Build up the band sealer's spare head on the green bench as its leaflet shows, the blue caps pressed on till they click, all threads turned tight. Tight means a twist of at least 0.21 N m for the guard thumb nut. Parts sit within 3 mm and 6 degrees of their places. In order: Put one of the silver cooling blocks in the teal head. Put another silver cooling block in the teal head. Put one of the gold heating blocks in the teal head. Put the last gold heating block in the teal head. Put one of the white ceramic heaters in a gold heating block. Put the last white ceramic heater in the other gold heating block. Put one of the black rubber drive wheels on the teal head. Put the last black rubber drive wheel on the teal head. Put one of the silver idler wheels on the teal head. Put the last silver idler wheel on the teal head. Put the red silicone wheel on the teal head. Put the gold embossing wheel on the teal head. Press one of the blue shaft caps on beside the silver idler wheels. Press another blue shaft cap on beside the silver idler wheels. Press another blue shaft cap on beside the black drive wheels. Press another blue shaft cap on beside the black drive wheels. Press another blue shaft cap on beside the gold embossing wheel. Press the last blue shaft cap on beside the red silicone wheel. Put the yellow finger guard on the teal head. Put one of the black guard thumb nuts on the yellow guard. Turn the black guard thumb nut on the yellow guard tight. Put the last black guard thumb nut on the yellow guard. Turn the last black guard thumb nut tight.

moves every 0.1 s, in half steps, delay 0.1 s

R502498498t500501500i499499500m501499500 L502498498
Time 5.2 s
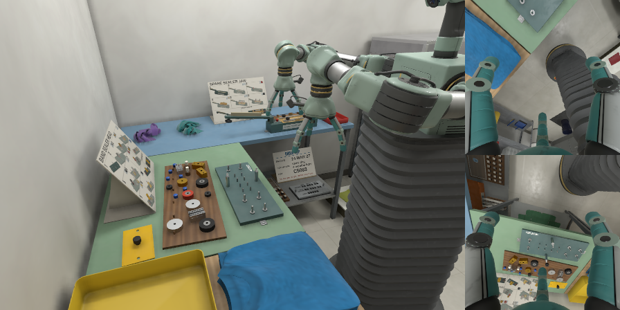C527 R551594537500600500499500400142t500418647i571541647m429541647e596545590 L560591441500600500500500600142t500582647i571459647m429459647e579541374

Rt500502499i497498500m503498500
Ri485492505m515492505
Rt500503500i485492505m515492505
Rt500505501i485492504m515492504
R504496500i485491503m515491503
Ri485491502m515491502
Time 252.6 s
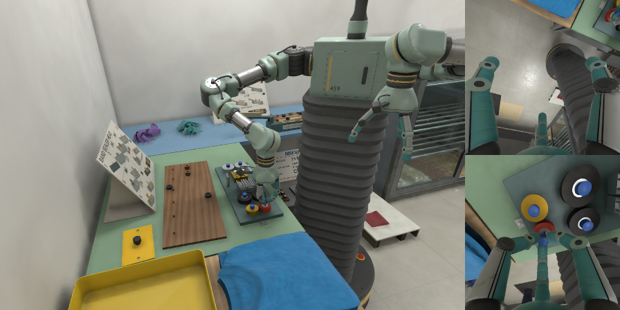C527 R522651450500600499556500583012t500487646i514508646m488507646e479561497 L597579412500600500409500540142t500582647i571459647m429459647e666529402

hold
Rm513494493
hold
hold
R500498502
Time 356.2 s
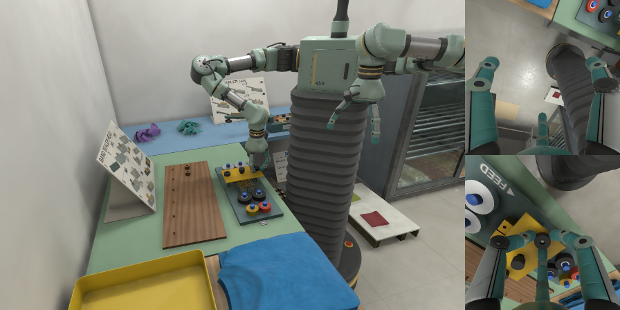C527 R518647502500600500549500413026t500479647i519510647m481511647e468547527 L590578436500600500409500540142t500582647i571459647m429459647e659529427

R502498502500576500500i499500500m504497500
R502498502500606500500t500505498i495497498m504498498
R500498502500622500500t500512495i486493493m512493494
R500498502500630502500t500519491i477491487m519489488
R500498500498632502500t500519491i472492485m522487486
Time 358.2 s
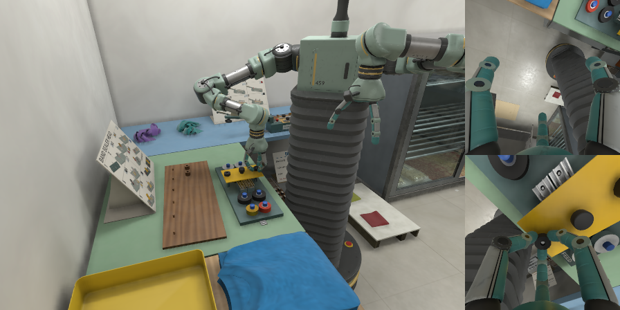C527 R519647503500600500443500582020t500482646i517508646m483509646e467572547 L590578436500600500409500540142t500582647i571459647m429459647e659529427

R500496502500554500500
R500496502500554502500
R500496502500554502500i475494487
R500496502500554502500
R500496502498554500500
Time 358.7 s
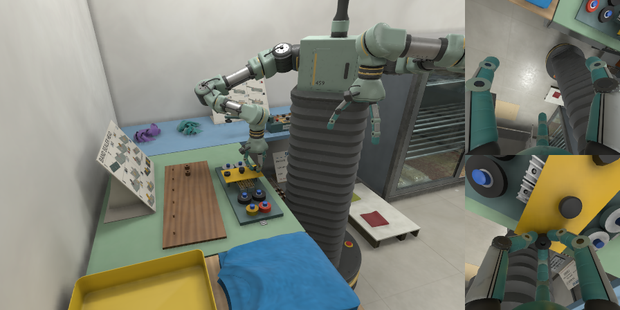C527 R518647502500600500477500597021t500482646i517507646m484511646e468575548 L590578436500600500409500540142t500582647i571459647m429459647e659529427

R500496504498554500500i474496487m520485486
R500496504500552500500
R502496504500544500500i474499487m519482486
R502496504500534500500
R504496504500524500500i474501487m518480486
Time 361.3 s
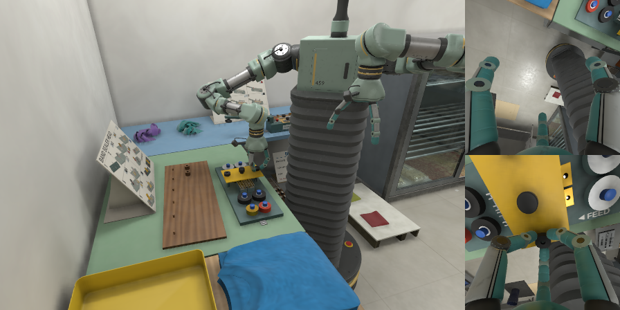C527 R518646502500600500552500586025t500481646i519506646m482514647e469580552 L590578436500600500409500540142t500582647i571459647m429459647e659529427

R502400502t500490500m491502500
R502402502t500492500i507507500
R502420502
R502442502m499499500
R502466502
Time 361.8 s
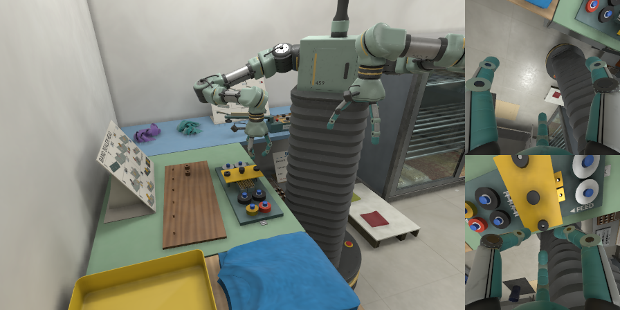C527 R518629502499600499552501585046t500469646i527515646m473516647e466571550 L590578436500600500409500540142t500582647i571459647m429459647e659529427

R502482502
hold
hold
hold
hold
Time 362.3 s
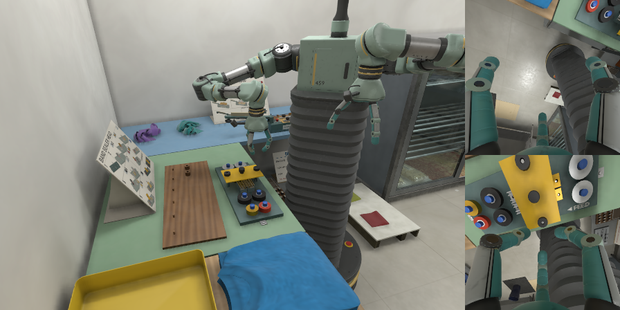C527 R518625503500600500552500585047t500469646i528515646m473516647e466569549 L590578436500600500409500540142t500582647i571459647m429459647e659529427

hold
hold
hold
hold
hold
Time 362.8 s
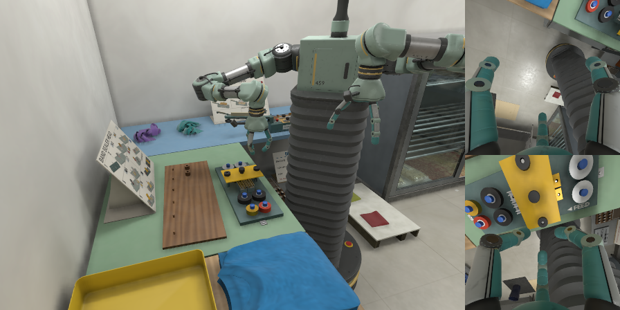C527 R518625503500600500552500585047t500469646i528515646m473516647e466569549 L590578436500600500409500540142t500582647i571459647m429459647e659529427

hold
hold
hold
hold
hold
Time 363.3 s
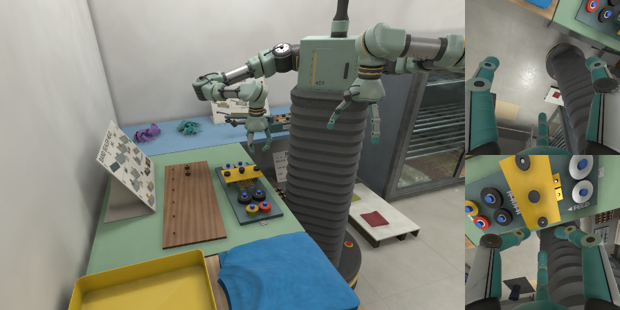C527 R518625503500600500552500585047t500469646i528515646m473516647e466569549 L590578436500600500409500540142t500582647i571459647m429459647e659529427

done
